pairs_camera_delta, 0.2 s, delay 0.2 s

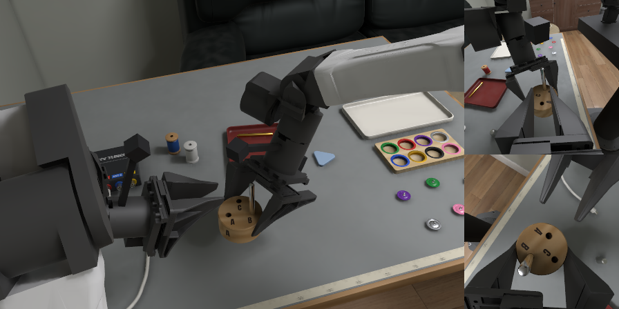R 14 98 682, -35 87 34, -66 -49 57, 69. L -28 56 617, 90 3 44, 32 65 -69, 26. Camera 1385, -5 -74 -67

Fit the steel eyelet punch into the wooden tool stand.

R: position x=+1 y=+3 z=-1 rotation rx=-0.5 ry=+0.9 rz=+0.2 grip=-10 | L: position x=+2 y=+1 z=+1 rotation rx=-0.9 ry=+0.2 rz=-1.0
